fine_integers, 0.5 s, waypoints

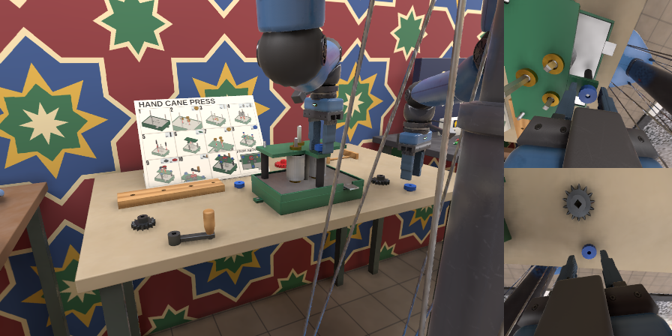R 310 -335 54, -1 0 -100, 26 -96 0, 46. L 345 -42 157, 0 0 -100, -100 -8 0, 42. Base. Camera -300 420 337, 88 -37 -29, -39 -92 -2
30968,-33489,5354,-31124,-4177,99,4583,34516,-4236,15727,23040,-21334,-42,4191,0,0,0

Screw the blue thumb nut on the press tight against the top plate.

30961,-33483,5359,-31124,-4178,98,4583,34452,-4215,15671,30696,-6608,-23,4191,6,-15,-2
